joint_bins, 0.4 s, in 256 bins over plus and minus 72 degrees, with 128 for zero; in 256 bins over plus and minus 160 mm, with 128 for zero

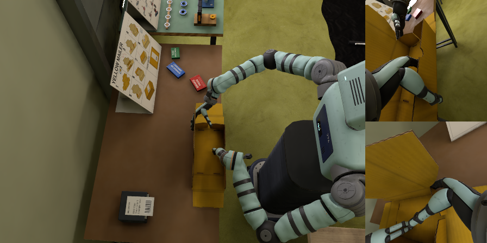R joints 38 47 -36 88 105 -49 80, 545 -125 895, -11 96 -25, 82 -6 -57, 81, tips 13 -10 103, 18 89 104, 4 94 104. L joints 56 34 -59 103 72 -80 42, 449 17 841, -7 12 -99, -59 79 14, 81, tips 13 6 103, 18 -89 104, 6 -87 105. Torso joints 252. Base. Camera 556 455 2183, 5 -42 -90, -100 -4 -4

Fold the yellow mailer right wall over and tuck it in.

120 125 131 134 108 144 115 233 128 128 128 128 128 128 128 126 128 128 128 128 128 128 128 128 255 128 128 128 128 128 128 127 126 127 128 128 128 128
